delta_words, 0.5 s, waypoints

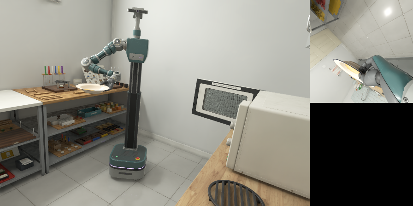R -394 290 1493, -28 -28 -92, -16 96 -24, 3, tips 15 51 121, 20 68 124, 4 69 125, -13 65 122, -27 66 109. Base. Camera 1368, 3 26 97, 100 -10 0

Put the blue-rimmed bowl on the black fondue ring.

R up 2 tipnear 1 close 3t503530479i500483495m500489497r500499500l500501500 B419555377
